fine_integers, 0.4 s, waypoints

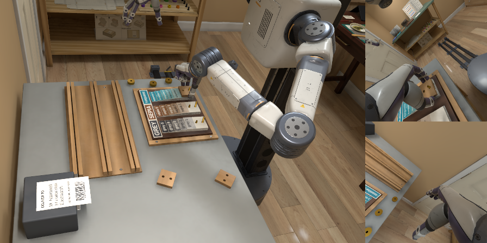R 519 -115 192, 0 0 -100, 100 0 0, 96, tips 15 -12 123, 21 106 124, 4 106 125, -13 107 122, -28 104 102. L 387 79 38, 3 -5 -100, 2 100 -5, 45, tips 16 -16 124, 24 -76 125, 7 -76 125, -10 -42 56, -22 -42 51. Camera 799 936 731, -33 -67 -67, -94 29 17
51923,-11472,19226,22213,22211,5,9600,1495,-1202,12307,2111,10564,12424,395,10632,12533,-1255,10667,12163,-2813,10436,10223,38684,7866,3773,364,31094,-748,4465,1582,-1615,12424,2384,-7583,12505,670,-7576,12534,-1036,-4223,5571,-2205,-4154,5102

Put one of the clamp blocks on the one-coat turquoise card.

51977,-11465,19195,22216,22214,-2,9600,1492,-1200,12307,2112,10562,12425,393,10631,12533,-1256,10666,12164,-2814,10435,10224,38750,7901,3807,361,31091,-748,4396,1548,-1508,12426,2393,-7651,12515,663,-7634,12536,-1058,-4246,5557,-2133,-4070,5170
